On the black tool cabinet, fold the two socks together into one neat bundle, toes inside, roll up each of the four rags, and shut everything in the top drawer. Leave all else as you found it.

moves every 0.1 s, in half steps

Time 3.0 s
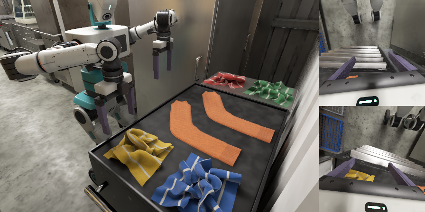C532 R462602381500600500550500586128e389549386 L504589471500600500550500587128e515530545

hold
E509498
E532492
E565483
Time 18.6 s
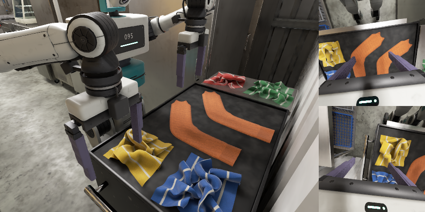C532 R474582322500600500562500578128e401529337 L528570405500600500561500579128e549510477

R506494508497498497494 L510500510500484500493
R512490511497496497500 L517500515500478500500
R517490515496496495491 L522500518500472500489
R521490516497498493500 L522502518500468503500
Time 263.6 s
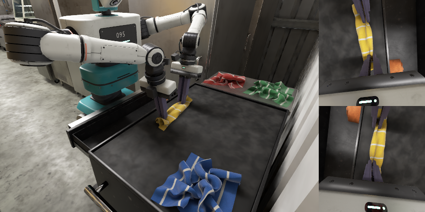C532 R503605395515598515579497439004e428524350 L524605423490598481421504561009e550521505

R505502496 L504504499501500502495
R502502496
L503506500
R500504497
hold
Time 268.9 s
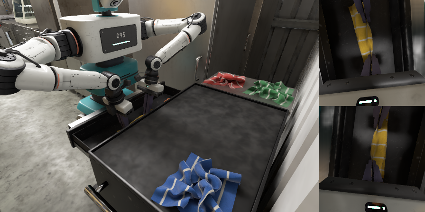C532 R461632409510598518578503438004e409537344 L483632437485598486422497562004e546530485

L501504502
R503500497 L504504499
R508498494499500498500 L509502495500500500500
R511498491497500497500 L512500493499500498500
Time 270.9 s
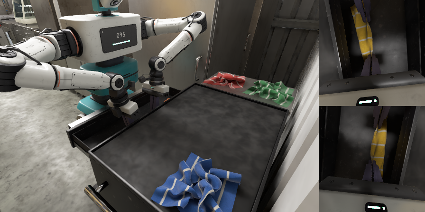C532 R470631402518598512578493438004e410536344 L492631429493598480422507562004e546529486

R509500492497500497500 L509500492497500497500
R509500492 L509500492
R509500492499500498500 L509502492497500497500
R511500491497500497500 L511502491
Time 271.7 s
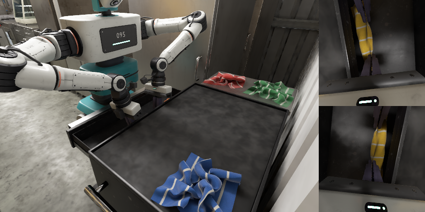C532 R475631398522597509578488438004e410536344 L496631426496597477422512561004e546528486

hold
L503500500
hold
hold
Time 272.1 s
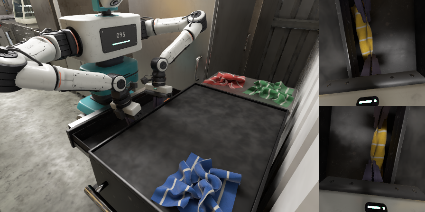C532 R475631398522597509578488439004e411536344 L497632426497597477422512561004e546528486

R493500503500500500511 L494502505500500500511
R486498508501500502538 L488500510501500502538
R483498514503500503500 L481498515504500502500
R483494514504500505533 L481494515504500505538
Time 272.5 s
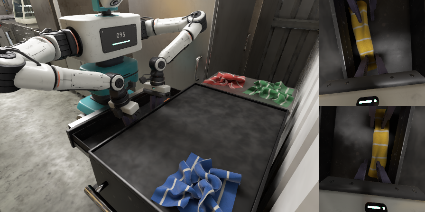C532 R472631400521597510578490438043e410536344 L494631428495598478422510562037e546528486

R484480513504500505500 L483480511504500505500
R489464512504500505500 L488464507504500505500
R491446508505500506500 L492446506504500505500
R495434504505500506500e488458504 L495434504505500506500e498456522
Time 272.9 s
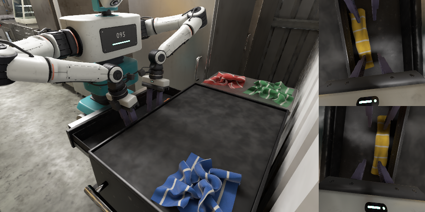C532 R470621402517598513578495438044e407533344 L492622430492598481421505562044e546524488

R500432503504500505500 L497432503
R501434502503500503500 L500432500503500503500
R503432497503500503500 L505432496504500505500
R508434494503500503500 L507434492
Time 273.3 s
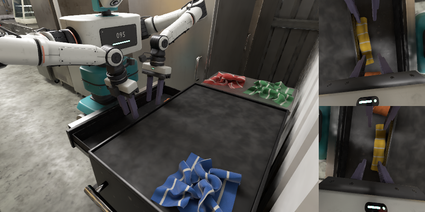C532 R470606402515598515578498438044e404525345 L492606429489598483421502562044e546515494

R509444492503500503500 L507444492503500503500
R508458494 L506458495
R503478497 L505478496
hold
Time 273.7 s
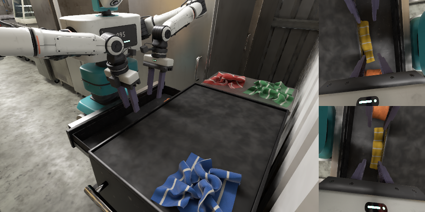C532 R471599401514598516578499438044e403521346 L493599428488598484421500562044e545512497

R500500500
L500500500
R503500497500500503495 L503498500
R513494484498500501500 L518494503502500499500
R526486469497500500487e505488503 L537490508503500497500
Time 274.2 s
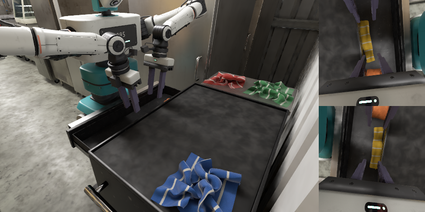C532 R473598400513598515578500438044e403521346 L495598429488598484421500562044e546512498

R540478450494500499500 L557484513502500496500
R548476438493500501489 L572478516503500495500e506494546
R554480433491500502500 L578478520505500493500e504494543
R554484433491500502493 L576480518505500493500e505496545
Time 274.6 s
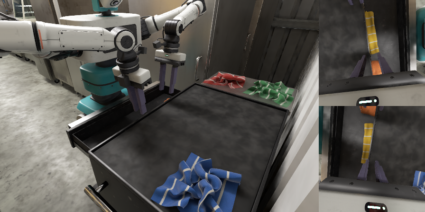C532 R483593387512599511578497438023e407519347 L509594432491599487421501562044e547512507

R554488433492500499500 L575482520503500495500
R555490435492500499493 L574484522503500495500
R555494435490500500500 L573488524505500493500
R557498436490502500500 L574490522505500493503
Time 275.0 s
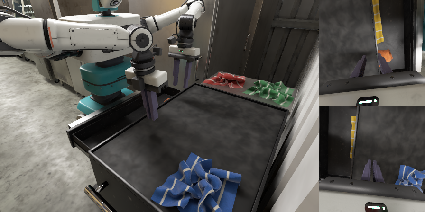C532 R495591373511599505578494438009e415518348 L526590437495599489422503562044e548513516

R562504430493502501500e547500511 L578490524505500493500
R568510425493500501500e558504515 L582492529506500495500
R571518422493500501500e565514517 L585492532506500495500
R571524422491500502492 L585494532506498495500
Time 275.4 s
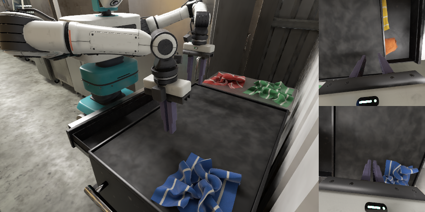C532 R510593357510600500578492438009e428520351 L543589444498600494422503562047e548515523

R566528429491502502500 L578494530505498496500
R558530438492502499500 L569496529506500498500
R544528452492500499500 L554496523507500497500
R531528468493500501500 L537498514506500495500e497492497
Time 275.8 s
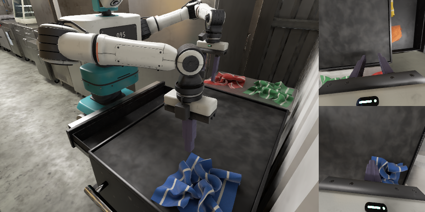C532 R522599343508600495578491438000e442526357 L559587450500600498422502562047e549516526

R516528482 L520498509
R507528492 L512498506
R503524497 L507500505
R503518500
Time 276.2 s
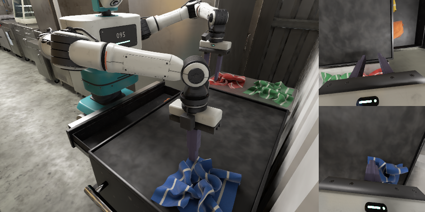C532 R524605341508599494578490438000e446530359 L562587451502600499422502562047e548516526

hold
hold
hold
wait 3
R501500504
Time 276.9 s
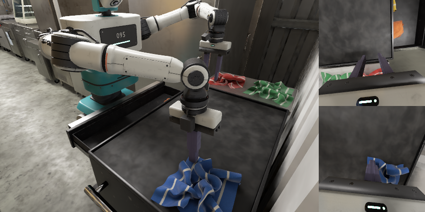C532 R525606341508599494578489438000e445530358 L562587451502600499422502562047e548516526

R504500515
R510500528
R513500541503500500500
R516502549504500499500
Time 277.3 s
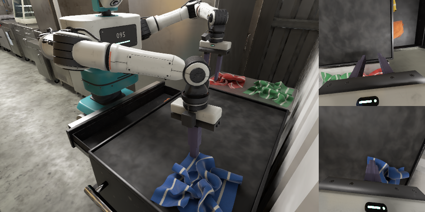C532 R526606347508600494578490438000e447530359 L562587451502600499422502562047e548516526

R516502552
R516502552503500500500
R516502552504500499500 L502500499
R516502552504500499500
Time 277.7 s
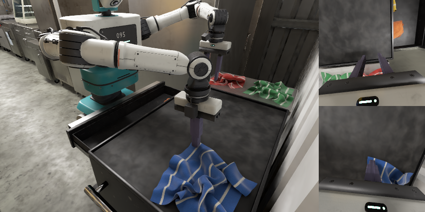C532 R530606358509600497578491438000e449529361 L562587451502600499422502562047e548516526

R516504552504500499500 L500500500
R516502552504500499500
R516502552506498501500
R516502552
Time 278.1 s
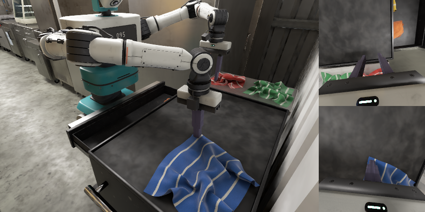C532 R533606369509600500578493438000e453529364 L562587451502600499422502562047e548516526

R516502552504500499500
R516502552
R516500552504500499500
R516500552504500499500
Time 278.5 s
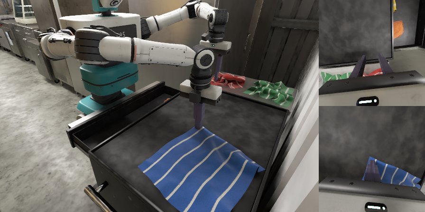C532 R536606379509600502578494438000e456530368 L562587451502600499422502562047e548516526

R516502552504500499500
R516500552504500499500
R516500552504500499500
R514498550
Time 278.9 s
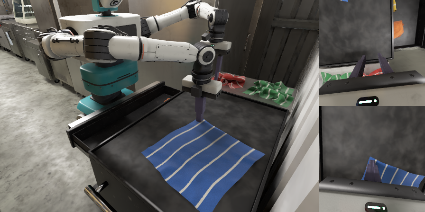C532 R540606392509599505578496438000e460530372 L562587451502600499422502562047e548516526

R514498550504500499500
R516498552
R516498549504500499500
R515496547
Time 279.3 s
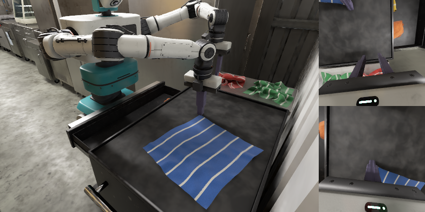C532 R543606404510599508578497438000e464531378 L562587451502600499422502562047e548516526

R510498538
R507498525502500499500
R506498511
hold
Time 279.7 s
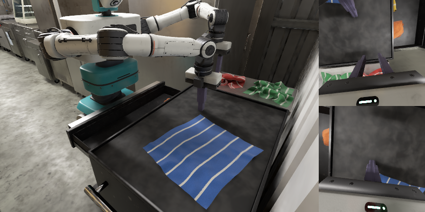C532 R545605410510599509578498438000e466531381 L562587451502600499422502562047e548516526

hold
R488488489500500500510 L503500497
R478476476500502503516 L505502493500504500500
R467466462498504504500 L502504486500506500500
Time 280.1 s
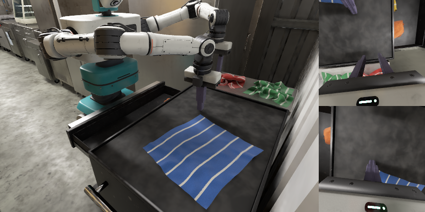C532 R542603407510599509578498437008e464529378 L563587451502600499422502563047e548516525

R458466454498504504516 L502506480500506500500
R452476446497504503500 L500508474500508500500
R446490443498504504505 L495508465500508500500
R439496436497504505500 L487508452500508500500
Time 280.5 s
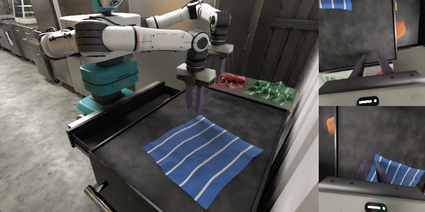C532 R532597396508599506576498435029e455524368 L563589445502600499426502567047e549516519

R434500430497504505505 L480510439500508500500
R430500428497504505500 L471510426500508500500
R430500428497502505505e439488459 L465510418500508500500
R431500430495502507500 L460512414500508500500
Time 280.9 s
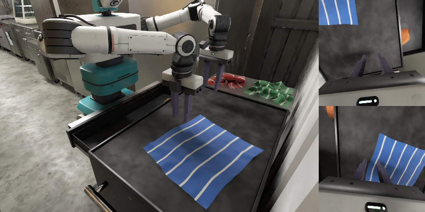C532 R517597380505600503574498433039e442522358 L557591429501600500430501572047e548517504

R435500435495504507506 L458514413500510500500
R441500442497504505500 L458516416499510498500e476506419
R447502447497504505500 L459518420499508498500e471506423
R456506455 L460520424
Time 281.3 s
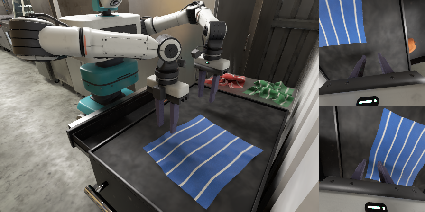C532 R504597366502600500572499431045e430522351 L547595411501600500435501576047e543518485

R464510462 L461526426498502501500
R469518468 L463532432
R474526474 L466536442
R486528486 L477534462
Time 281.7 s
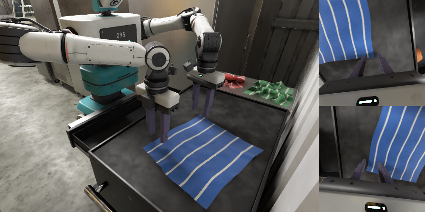C532 R497601359501600500572499430045e422524348 L539601396501600500436500577047e536524470

R496528495 L488530482
R500524500 L497524493
R500516500 L500516497
R500508500 L499510498
